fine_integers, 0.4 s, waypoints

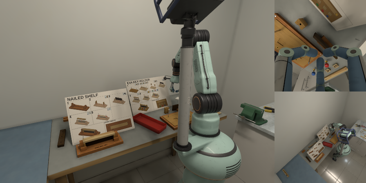R 424 -144 175, -1 1 -100, 28 -96 -1, 14, tips 0 -15 132, 13 7 132, -13 8 133. Base. Camera -523 680 634, 84 -41 -35, -44 -90 0
42405,-14437,17516,-30977,-4421,145,1449,0,-1517,13230,1322,742,13245,-1327,782,13272,0,0,0

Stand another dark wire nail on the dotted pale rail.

46166,-27775,13870,-31381,-12,-2,1468,0,-1512,13229,1317,814,13267,-1315,783,13277,0,-10,0
